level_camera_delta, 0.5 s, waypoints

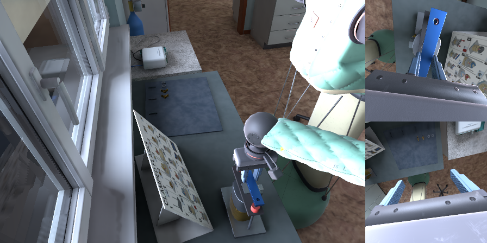R -36 272 1173, 0 100 0, -16 0 99, 110. L 177 666 438, 0 100 0, -99 0 -13, 25. Camera 882, -3 69 72, 100 4 0

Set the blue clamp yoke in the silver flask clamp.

R500500500 L500506500500500500475
